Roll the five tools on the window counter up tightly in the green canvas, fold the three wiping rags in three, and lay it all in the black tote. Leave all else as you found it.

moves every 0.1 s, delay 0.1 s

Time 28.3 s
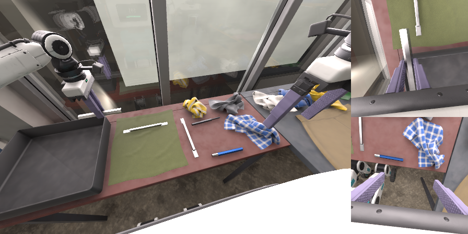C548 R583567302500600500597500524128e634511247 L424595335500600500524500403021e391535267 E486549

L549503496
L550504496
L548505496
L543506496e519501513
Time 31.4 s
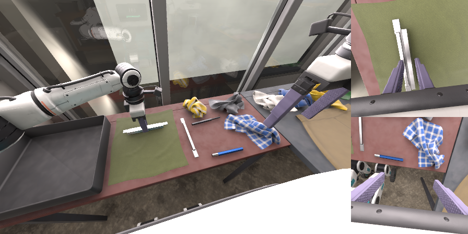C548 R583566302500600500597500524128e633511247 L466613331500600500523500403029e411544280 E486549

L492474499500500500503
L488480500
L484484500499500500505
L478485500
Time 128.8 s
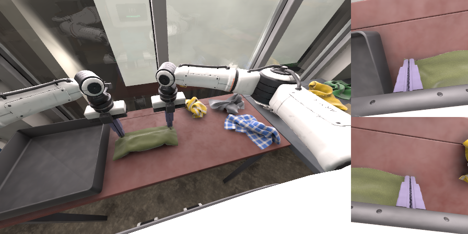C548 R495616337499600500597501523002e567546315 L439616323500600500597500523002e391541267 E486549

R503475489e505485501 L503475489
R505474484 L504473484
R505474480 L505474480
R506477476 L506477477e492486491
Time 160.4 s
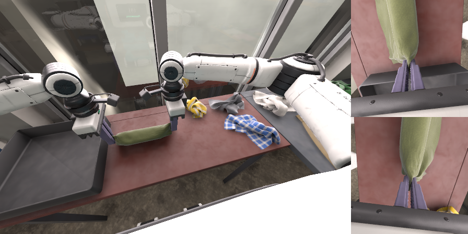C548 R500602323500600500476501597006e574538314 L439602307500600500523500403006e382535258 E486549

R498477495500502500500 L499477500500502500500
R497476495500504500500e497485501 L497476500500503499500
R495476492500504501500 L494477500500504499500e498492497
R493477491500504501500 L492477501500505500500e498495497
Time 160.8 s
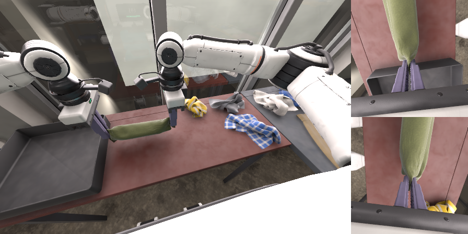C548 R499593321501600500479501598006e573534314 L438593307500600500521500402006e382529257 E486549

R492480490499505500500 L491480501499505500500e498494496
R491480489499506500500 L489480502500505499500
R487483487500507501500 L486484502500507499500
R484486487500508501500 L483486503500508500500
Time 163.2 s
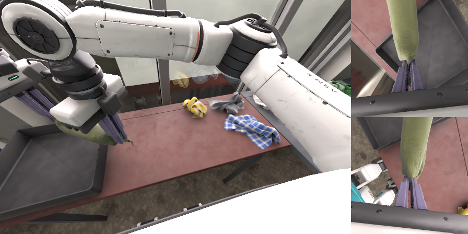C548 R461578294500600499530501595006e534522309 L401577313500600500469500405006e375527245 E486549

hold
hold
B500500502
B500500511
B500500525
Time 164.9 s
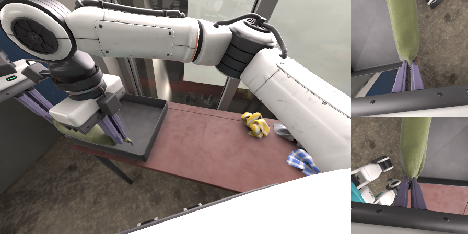C548 R461578294500600499531501595006e534522309 L401577313500600500469500405006e375527244 E486549

B500500510
R501499501 L502499501
hold
hold
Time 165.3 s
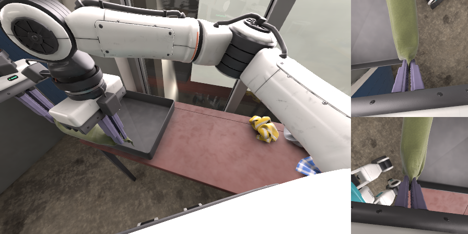C548 R461578294500600499531501595006e534522309 L401577313500600500469500405006e375527245 E486549

hold
hold
hold
hold
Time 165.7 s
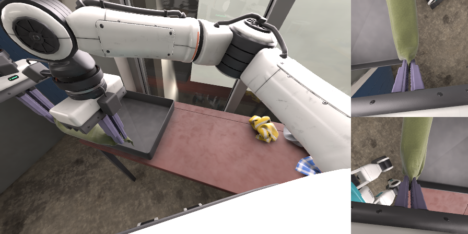C548 R461578294500600499530501595006e534522309 L401577313500600500469500405006e375527245 E486549

hold
hold
hold
hold
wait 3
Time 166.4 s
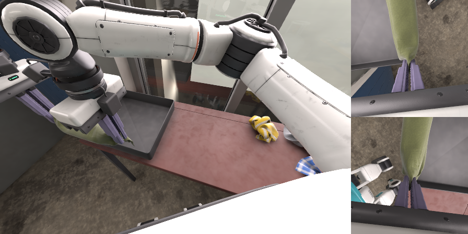C548 R461578294500600499531501595006e534522309 L401577313500600500469500405006e375527245 E486549

R505500512501500500500 L505500512501500500500
R510501525502500500500 L510501525502500499500
R512503530503500500500 L513503530502500499500
R511504528503500499500 L512504529502500499500
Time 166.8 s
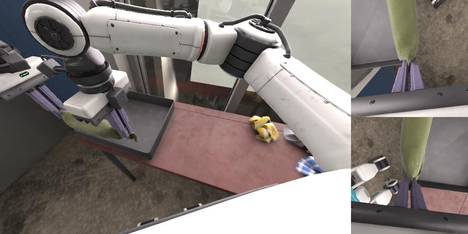C548 R464578301500600501531499595006e536522310 L404578320501600502469502405006e377527249 E486549

R510505527503500499500 L511505528503500499500
R510506527 L511506527503500499500
R511510527503500500500 L512510527503500499500
R511514527504500499500 L512514527504500499500
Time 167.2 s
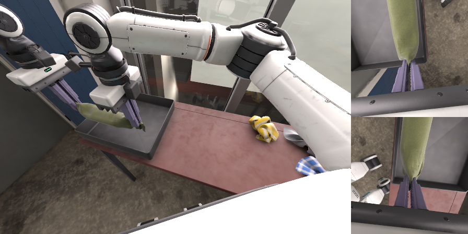C548 R469581313501600505531495595006e541524312 L409581332502600505469505405006e383528258 E486549

R510519526504500499500 L511519527505500499500
R510522526504500499500 L510523526504500499500e512508514
R509522524504500500500 L509523524504500499500e510508510
R508520521504500500500e506506502 L509521522504500498500e509509509
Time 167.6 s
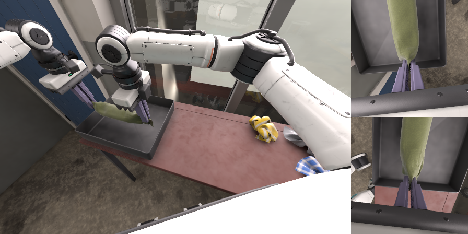C548 R473590325504599510531489595006e545528314 L414590344503599510469510405006e389531265 E486549

R506517517504500499500e503504501 L507517518504500498500
R504514515504500499500e501505501 L505514515504500499500
R504513513504500500500e501505501 L504513513504499499500
R503512512504500500500 L504512512504500499500
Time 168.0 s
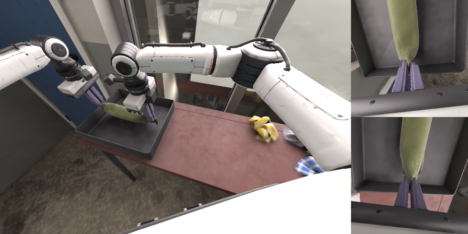C548 R476599332505599515530484594006e547532314 L417599351505599515469516406006e393535268 E486549

R503511511503500499500 L504512511503500499500
R503509512503500499500 L504509512503500499500
R504509512504500500500 L505509513504500499500
R504509513504500500500 L505509514504500499500
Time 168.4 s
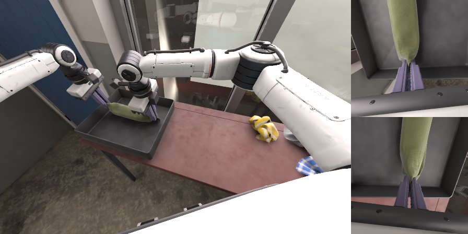C548 R478603337507598520530479593006e548533314 L419603356506598520469521407006e395538270 E486549

R504509514504500499500 L505508514504500498500
R504508515504500499500 L505508514504500498500
R504507514504500499500 L505507514504500499500
R505506514504500499500 L505506514504500499500
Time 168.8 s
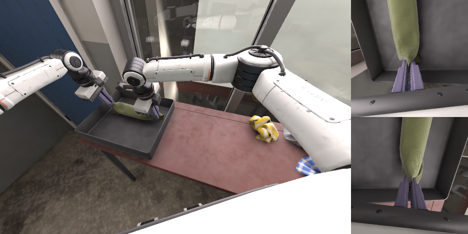C548 R480607344508596525530473592006e548535314 L421607363508596525470526408006e398541272 E486549

R505504514504500499500 L505504514504500499500
R504503515503500500500 L504503514503500499500
R504503514503499500500 L505502514503500499500
R505503514504500499500 L505503514503500499500
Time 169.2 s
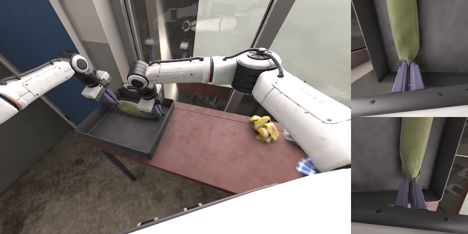C548 R482609350509595530530469590006e548536315 L423609369509595529470531410006e402543275 E486549

R504502513504500499500 L504503513504500499500
R503502511 L503503511504499498500
R503503510502500500500 L504503510
R503504509502500500500 L504503509
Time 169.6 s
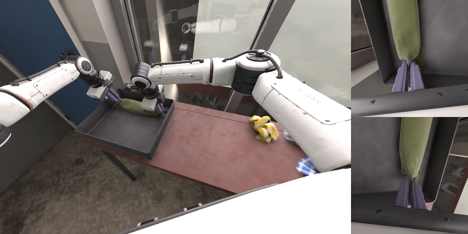C548 R484611356511594534529465589006e549537315 L424611375511593534472536411006e406545277 E486549

R502505507502500500500 L503504507502500500500
R501505505e498499500 L501505505
R500505503501500500500 L501505503
R500504502 L502505502
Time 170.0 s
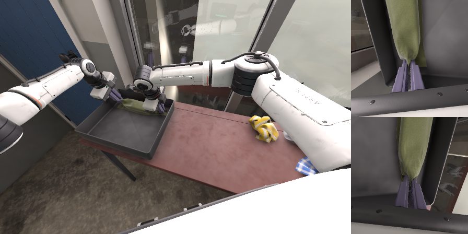C548 R484614358511593535529463588006e548538315 L425614378511593536471537412006e410546279 E486549

R501506501 L501505501
R500506500 L500506500
hold
hold
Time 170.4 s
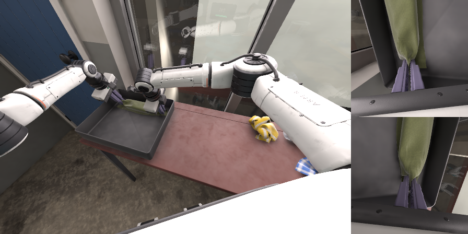C548 R485615359511593536529462588006e548538315 L425615378511593536472538412006e411547279 E486549

hold
hold
hold
hold
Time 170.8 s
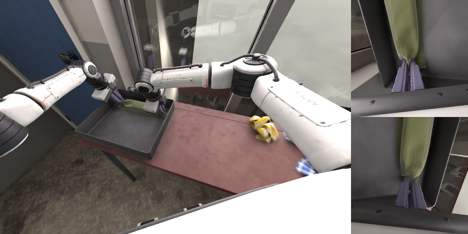C548 R485616359511593536529462588006e548538315 L425616378511593536472538412006e411547279 E486549

hold
hold
hold
hold
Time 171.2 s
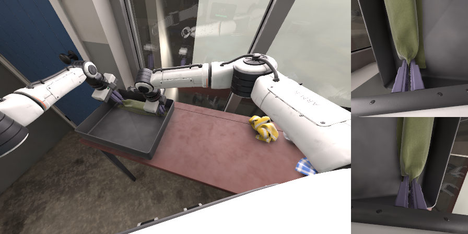C548 R485616359511593536529462588006e548538315 L425616378511593536472538412006e411547279 E486549

hold
hold
hold
hold
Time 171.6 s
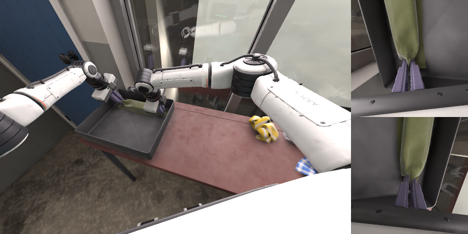C548 R485616359511593536529462588006e548538315 L425616378511593536472538412006e411547279 E486549

hold
hold
hold
hold
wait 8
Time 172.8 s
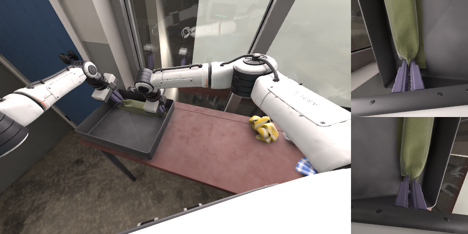C548 R485616359511593536529462588006e548538315 L425616378511593536472538412006e411547279 E486549

hold
hold
hold
hold
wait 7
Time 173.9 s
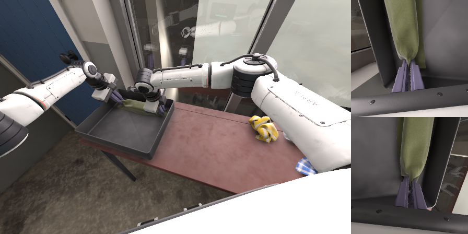C548 R485616359511593536529462588006e548538315 L425616378511593536472538412006e411547279 E486549

hold
hold
hold
hold
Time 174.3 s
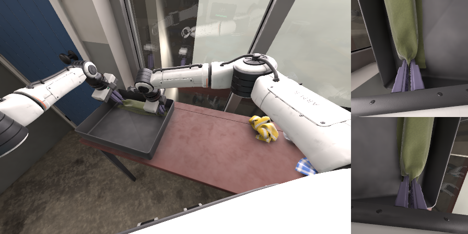C548 R485616359511593536529462588006e548538315 L425616378511593536472538412006e411547279 E486549

hold
hold
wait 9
R499500500504500499500 L500500500504501498500
R499499499507500497500 L500499499507501497500
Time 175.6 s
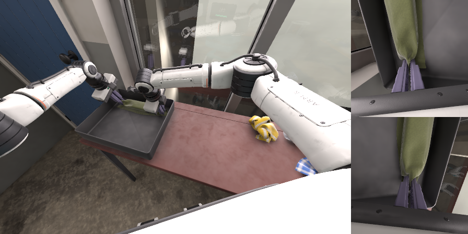C548 R485616359511592537529462588006e548538315 L425616378511592537471538412006e411547279 E486549

R499498498509500497500 L499498497508500497500
R499498498509500497500 L500497497509500497500e474502484
R499497498509500497500 L500497497509500497500
R498497497509499497500 L499497497509500497500
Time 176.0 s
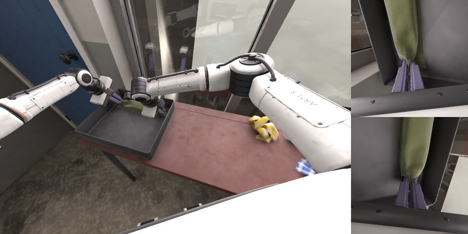C548 R484615358516586548527449582006e546538314 L425615377515586548473550418006e400549272 E486549

R499498497509499498500 L499499497509500497500
R499499497509500498500 L499498497509500497500
R499499497509501497500 L499498497508500497500
R499499497508500497500 L499498497508500497500
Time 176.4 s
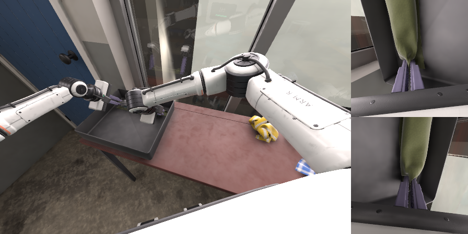C548 R484614356519578559524438574006e543538314 L425614376518578559476562425006e391551265 E486549

R499499496508500497500 L499499497509500497500
R499499496509500497500 L499499496509500497500
R498499496509500497500 L499500496509501497500
R499499496508500498500 L499499496508501497500
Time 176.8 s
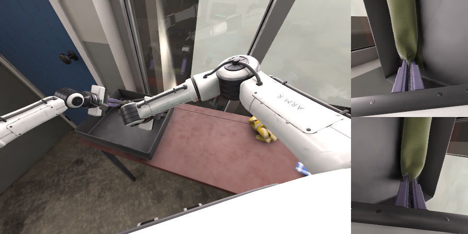C548 R483614355522569569521428566006e538539312 L424614374522569569478572434006e386554258 E486549

R499500497505500499500e491498497 L499499497505500498500
L500499499502500499500
hold
hold
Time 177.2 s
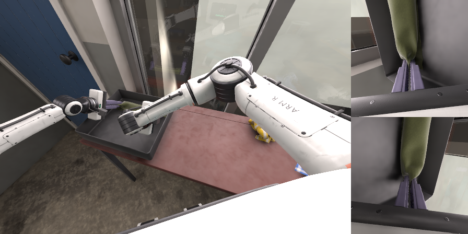C548 R483614354524564573520423561006e535539311 L424614373524564573480577439006e384557254 E486549

hold
R500498501500500500510 L500499500500500500510
L500498500
R500498500
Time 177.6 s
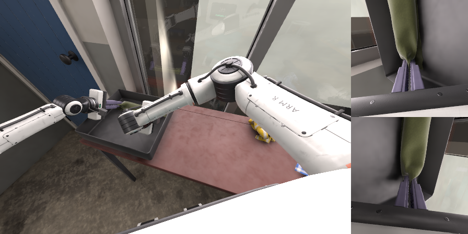C548 R483614354524564573520423561006e535539311 L424614373523564573480576439006e384557255 E486549

hold
R502498498498500500500 L497499500498500500500
R505497497496500501504 L494497500496500501504
R506495496496500501500 L493495500496500502500
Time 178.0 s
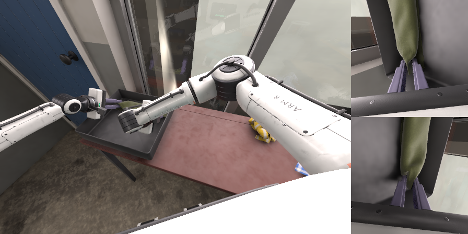C548 R484613354523566572521425562020e536538311 L423613374523566572480575437020e384556255 E486549

R506494495495500501500 L493494499495500502500
R503491495492500502500 L495491497492500502500
R500489495489500504500 L496489495489500503500
R498487492487500504500 L497486493487500504500
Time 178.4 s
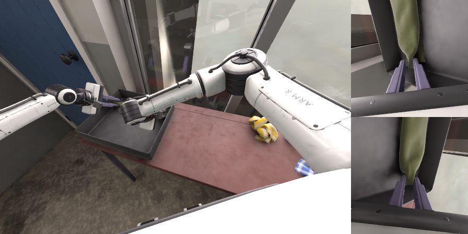C548 R486610352521573565523432570020e541535313 L421610373521573565478568430020e384553257 E486549

R498485491486500504500 L498484491486500504500
R498483491487500504500 L497483491487500504500
R497483490487500504500 L497483491487500504500
R497483490488500504500 L497484490487500504500
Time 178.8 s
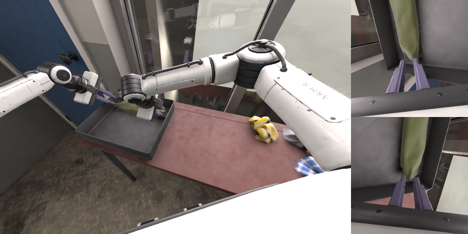C548 R484603348516586548526449582020e547531314 L419603369516586549474551418020e388545263 E486549

R497483491488500504510 L497484490488500504510
R496484490488500504500 L497484489488500504500
R496484490488500503500 L498483489488500504500
R496483490489501503500 L498483489489500504500
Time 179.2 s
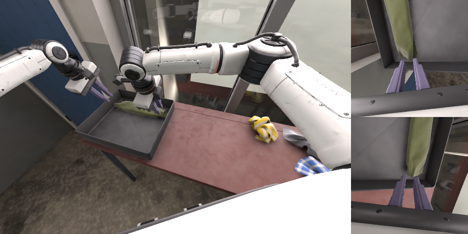C548 R483596343510594532529467590020e551529315 L418596364511594532471533410026e393538269 E486549

R496484490490501503500 L498484489490500504500
R497490493493500502500 L499490493493500502500
hold
hold
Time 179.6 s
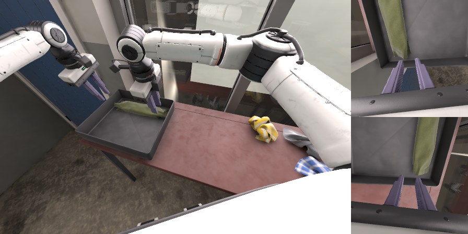C548 R481590340506598519530480593030e551528315 L417590361507598520470521407030e399532274 E486549

L499500500
hold
L500500500
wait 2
R507492487498503501500 L503497489499494500500
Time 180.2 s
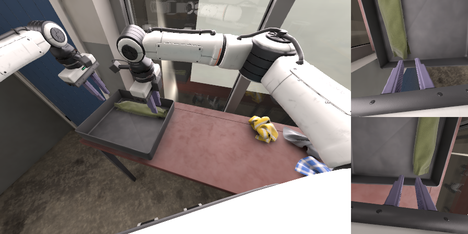C548 R481590340507598520530479593030e551528315 L417590361507598520470521407030e400532274 E486549

R514483474495507503500e519491500 L506494478498487499500e482494487
R517479468494508503500 L507492473497484499500e483491485
R518480468493507502500 L506492473497484499500
R517480469493507503500 L507493474497484499500
